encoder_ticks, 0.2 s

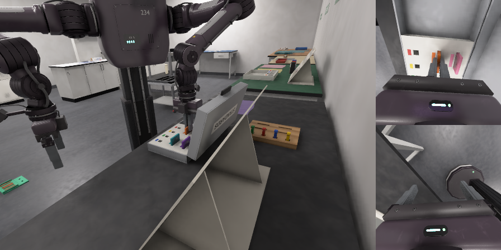R joints 100 83 -121 119 -71 -9 34, 348 -364 93, 0 0 -100, -100 0 0, 110. L joints 98 23 -126 116 -57 -7 117, 351 85 58, 0 0 -100, 88 47 0, 6. Torso joints 793. Base. Camera 959 -244 388, -80 43 -42, 49 87 -5
3190,2990,668,3404,1244,1944,2439,110,3161,2304,611,3367,1404,1965,3379,6,793,0,0,2048

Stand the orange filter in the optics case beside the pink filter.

3190,2991,668,3405,1244,1943,2439,110,3160,2304,611,3366,1403,1964,3379,26,793,0,0,2048
